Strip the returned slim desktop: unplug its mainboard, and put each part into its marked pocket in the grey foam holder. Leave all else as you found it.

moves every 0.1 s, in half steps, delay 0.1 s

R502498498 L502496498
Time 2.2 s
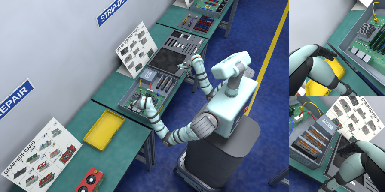C553 R556833553500600500424500564080t513490603i518589604m503590605e607843504 L472829472500600500577500436080t513510603i518411604m503410605e523838418

Re506502511
R502496500e517506526
Re520506531
hold
hold
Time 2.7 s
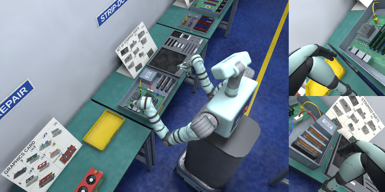C553 R556833553500600500424500565080t513490603i518589604m503590605e610844508 L473829472500600500577500436080t513510603i518411604m503410605e523838418

hold
hold
B502493506
B507480516
B513467526
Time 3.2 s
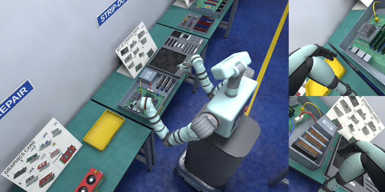C553 R555832553500600500423500563080t513490603i518589604m503590605e610844509 L472830470501600501577500437080t513510603i518411604m503410605e523838419

B517457534
B519450540
B520448541
B519452539
B516460533
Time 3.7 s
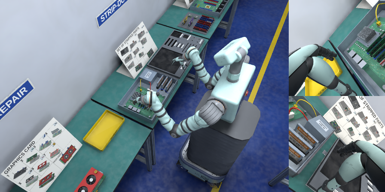C553 R549833573500600499415500552080t513490603i518589604m503590605e609844533 L479829479500600500585500448080t513510603i518411604m503410605e535838432

B511472523
B505485511
hold
hold
hold
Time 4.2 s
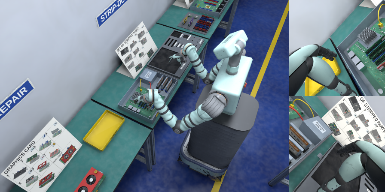C553 R545833579500600500412500547080t513490603i518589604m503590605e607844545 L480829481500600500588500453080t513510603i518411604m503410605e541838439

L501498504
hold
hold
hold
hold
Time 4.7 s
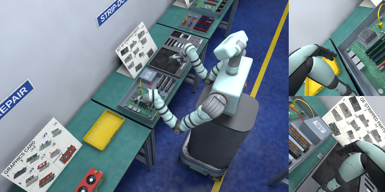C553 R545833579500600500412500547080t513490603i518589604m503590605e607844546 L480830481500600500588500453080t513510603i518411604m503410605e540838439

hold
Rt500501500i500499500m500499500 L505494487500498500500
Rt500506501i500494501m500493500 L508488473500494500500
Rt500511501i500489501m500488500 L512480449500488500500
Rt500515501i500486501m500488500 L517474428500484500500
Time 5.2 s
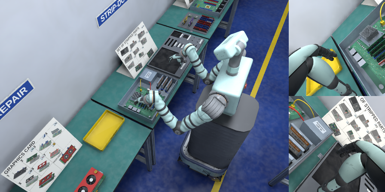C553 R545833579500600500412500547079t513493604i518585605m503586605e607844545 L481828477500600500590500456080t513510603i518411604m503410605e541838438

Rt500513500i500488500m500488500 L518470410500480500500e501502465
Rt500511500i500489500m500488500 L520466400498478500500e490490418
Rt500512500i500490500m500488500 L521466398498478500500e486472369
Rt500513500i500488500m500488500 L519466398500478500500e494452340
Rt500511500i500489500m500489500 L521466398500478500500e509436336
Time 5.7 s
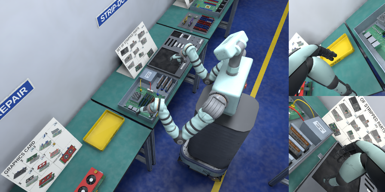C553 R545833578500600500412500547041t513513605i518566606m503566605e607844545 L486820451499600500597501474080t513510603i518411604m503410605e541837420

Rt500502499i500497499m500499499 L523466398500478498500e524426350
Rt501508498i500494498m500496499 L522464400500478498500e539424369
Rt500502500i500498500m500497500 L522464404500478500500e545436399
Rt500504500i500496500m500497500 L520468410498480500500e544460433
Rt500509498i500493499m500496499 L518472420498482500500
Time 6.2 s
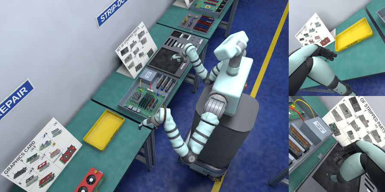C553 R545833578500600500412500547022t513522604i518556605m504558605e607844546 L491812424499600500600501495080t513510603i518411604m503410605e549819383

Rt499500500i500499500m500499500 L514478442498486500500e530476465
Rt500505499i500497500m500497500 L509486465498492500500e522476472
Rt500495501i500504501m500501501 L505492485500496500500e511484484
Rt500496501
L502498500
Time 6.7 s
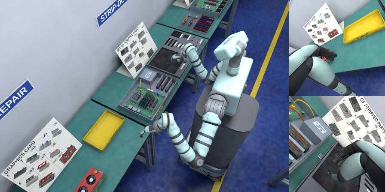C553 R545833578500600500412500547017t513525604i518554605m504556605e607844546 L493808412500600500600500503080t513510603i518411604m503410605e557813374

hold
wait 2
R504496501 L506494501
R506496501
R506496501
L504496501
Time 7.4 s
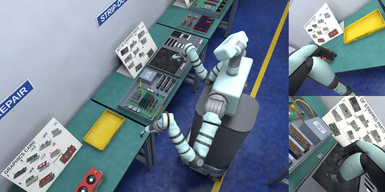C553 R545832578500600500412500547022t513522604i518556605m503557605e606844545 L494808412500600500600500504080t513510603i518411604m503410605e557812374

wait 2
R500496500
R484490487500494502500
R453480460498482508500e483488511
R419468426496470511500e471480521
R394458389496458511500e452468525
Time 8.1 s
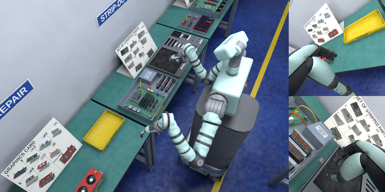C553 R540830574498600499409498542022t513522604i518556605m503557605e604843546 L494808412500600500600500504080t513510603i518411604m503410605e557812373

R386452348496448511500e440456526
R393458315495444505500e431444529
R414476299496442497500e425430530 L504496501
R440504304500448488500e425418528
R463534329506460479500e425406526
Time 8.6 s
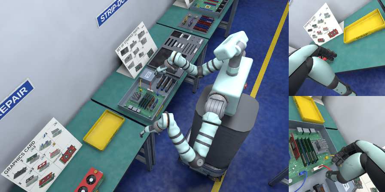C553 R511821531496600495400496496022t513522604i518556605m504557605e586828552 L494808412500600500600500504080t513510603i518411604m503410605e557812374

R478558375510478473500e432396523
R479568432510500473500e441390519
R469564490509522477500e450386514
R452546543509540487500e459386510
R433516586508554500500e470388506
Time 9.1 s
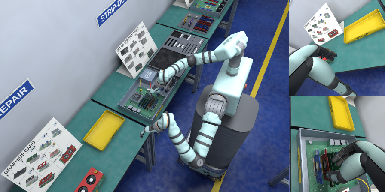C553 R503837503521598506403521486022t513522604i518556605m504557605e569799557 L494808412500600500600500504080t513510603i518411604m503410605e557812373

R422482613506558511500e479394502
R420450621504556521500e488404500
R425428615501552527500e493414496
R437420599501542527500e497434493
R454428574500530522500e499454494
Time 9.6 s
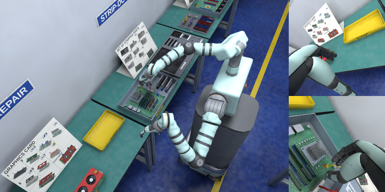C553 R482831531512599501407511536022t513522604i518556605m504557605e564772558 L494808412500600500600500504080t513510603i518411604m503410605e557812373

R474450548501518516500e501472496
R490476520500508508500e503490496
R499490506
hold
hold
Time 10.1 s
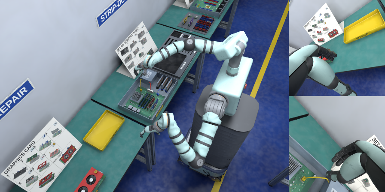C553 R474821542501600500413501550022t513522604i518556605m504557605e564765557 L494808412500600500600500504080t513510603i518411604m503410605e557812373

hold
R504504501 L502500500e505486487
R504516501e496532507 L502512500e517466467
R504528501e495552515 L502526502500500500500e522466462
R504538503e492562519 L502536502e520480469
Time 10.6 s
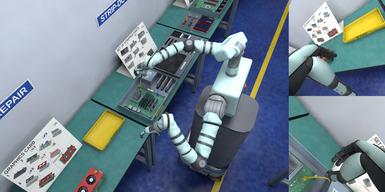C553 R474824542501600500413501550022t513522604i518556605m504557605e563768558 L494811412500600500600500504080t513510603i518411604m503410605e559809370

R502548502e492570519 L502544502500500500500e519494477
R502554502e491572516 L502550502e515506485
R504546501e491562516 L502544500500500500500e512514492
R504536501e491552514 L504534499e507518495
R504532501e489550512 L504532501e505520497
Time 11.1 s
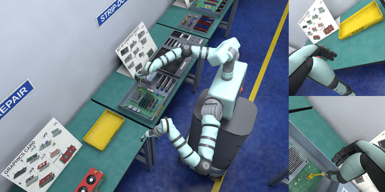C553 R474838542501600500413501550022t513522604i518556605m504557605e561786564 L493824412501600499600499504080t513510603i518411604m503410605e564808364

R504532499e489550512 L504534501e502520498
R504532501e489550514 L504532501e502522498
R502534500498500500500e489552514 L502532500e502524500
R502536500e487554514 L502534500e502524500
R504536501e487556514 L504536501e504526501
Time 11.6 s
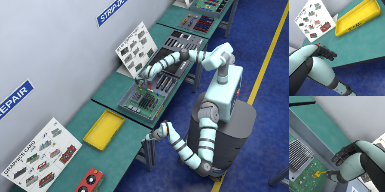C553 R474848542501600499413501550022t513522604i518556605m504557605e559799569 L493834412501600499600499504080t513510603i518411604m503410605e566814363

R504532501e487556514 L504534501e504526501
R504532501e487556514 L504532501e504524501
R504532501e487558514 L504534501e505522503
R504526501502500500500e485556513 L504530499e505518503
R504516501e485552513 L504518499e505516503
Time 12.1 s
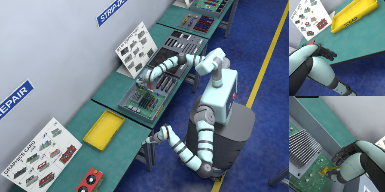C553 R474858542501600499413501550022t513522604i518556605m504557605e556815574 L493845413501600500600499503080t513510603i518411604m503410605e568821364

R504502499e491536506 L504506499e506500501
R504494499500500502500e496516497 L504498501e504490499
Le498492498
L506498499
L502498500500500500500
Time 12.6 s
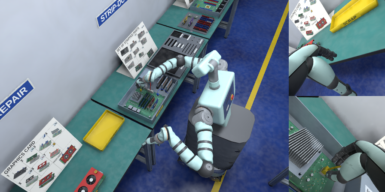C553 R474859542499600500413500550022t513522604i518556605m504557605e554822576 L494846412500600500600500504080t513510603i518411604m503410605e570822364

hold
Re498484500
Re498456502 L504498501
Re498438500
Re497434493
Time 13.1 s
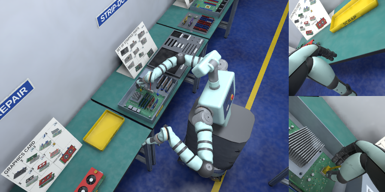C553 R474860542500600500413500550022t513522604i518556605m504557605e554818577 L494846412500600500600500504080t513510603i518411604m503410605e570822364

Re498436487
Re498440481
Re500448480
hold
hold
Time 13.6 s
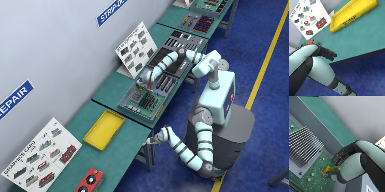C553 R474859542500600500413500550022t513522604i518556605m504557605e554800574 L494847412500600500600500504080t513510603i518411604m503410605e570822364

hold
hold
R504504501
R504512501
R504520501
R504524501
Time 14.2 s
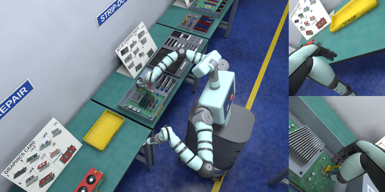C553 R474861542500600500413500550022t513522604i518556605m504557605e554800574 L494847412500600500600500504080t513510603i518411604m503410605e570822364

R502520500
R502514500
R504508501
hold
hold
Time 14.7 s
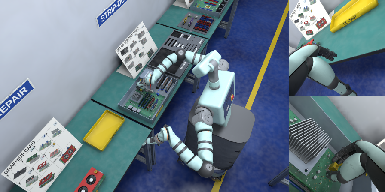C553 R474866542500600500413500550022t513522604i518556605m504557605e554803573 L494847412500600500600500504080t513510603i518411604m503410605e570822364

Rt500503500i500497500m500497500
Rt500505500i500495500m500495500
Rt500505500m500495500
Rt500504500i500495500m500495500
Rt500504500i500495500m500495500
Rt500504500i500499500m500499500
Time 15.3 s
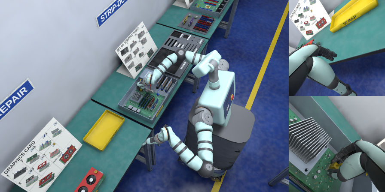C553 R474866542500600500413500550012t513527604i518552606m504552606e554803574 L494847412500600500600500504080t513510603i518411604m503410605e570822364

Rt500500499i500498499m500499499
Rt501507498i500494498m500497498
Rt501513495i499489496m500493497
Rt502518494i499486495m500492497
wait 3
R504490501500498498500
R504482501
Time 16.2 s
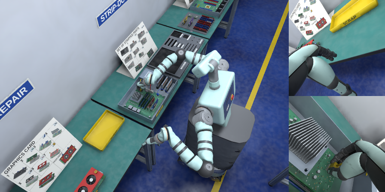C553 R474867542500600500413500550007t513530604i518550605m503550605e554803574 L494847412500600500600500504080t513510603i518411604m503410605e570822364

R502472500
R505466503
R512476513500492502500
R514488523500482500500
R515496536500476500500
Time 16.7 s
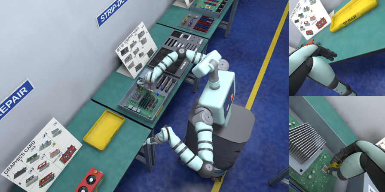C553 R475861543500600500412500547007t513529604i518549605m503550605e555801576 L494847412500600500600500504080t513510603i518411604m503410605e570822364

R520498543500472500500
R523498546500470500500
R522500543500470500500
R518506534498474500500
R513512525498480498500e517512526
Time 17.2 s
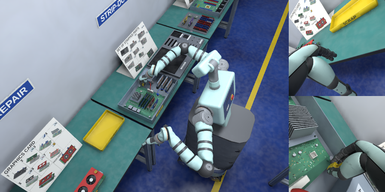C553 R479861554500600501403500522007t513529604i518549605m503550605e563802591 L494847412500600500600500504080t513510603i518411604m503410605e570822364

R507516514e506508509
R505518505500498500500t501517493
R504510501
hold
hold
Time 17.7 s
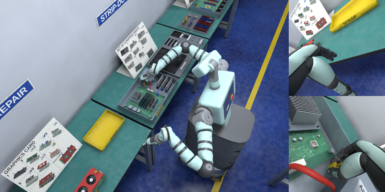C553 R481866557500600500401500513007t513529604i518549605m503550605e565805594 L494847412500600500600500504080t513510603i518411604m503410605e570822364

hold
hold
R502502500
R502506500
R504508501
R504506501
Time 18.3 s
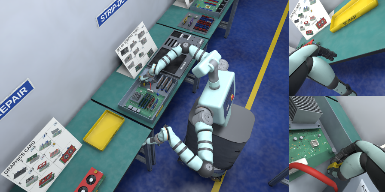C553 R481867557500600500401500514007t513529604i518549605m503550605e565806594 L494847412500600500600500504080t513510603i518411604m503410605e570822364

R502504500
R502502500t501513495i499491496m501495498
Rt500504499i500497499m500498499
Rt500499500i500501500m500501500
Rt500499500i500502500
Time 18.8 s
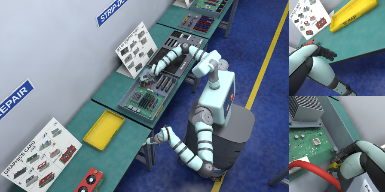C553 R481869557500600500401500514009t513528604i518550605m503550605e565807594 L494847412500600500600500504080t513510603i518411604m503410605e570822364

Rt500499500i500502500m500502500
Rt500498500i500502500m500503500
Rt500495500i500506500m500506500
Rt500495500i500506500m500506500
hold
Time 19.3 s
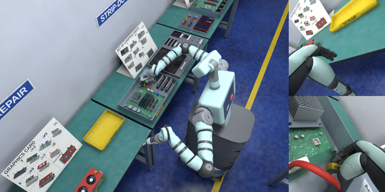C553 R481869557500600500401500514018t512524604i518555605m503555605e565807594 L494847412500600500600500504080t513510603i518411604m503410605e570822364

Rt500498500
hold
hold
Rm501500500
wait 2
R504486501
R504470501
R502446500
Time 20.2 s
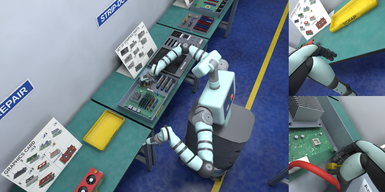C553 R481868557500600500401500514024t512521604i518558605m504558605e565806594 L494847412500600500600500504080t513510603i518411604m503410605e570822364

R502428500
R507418495
R513418488500502500500
R519444475500514500500
R528470465500528500500t500497500i500502500m500502500
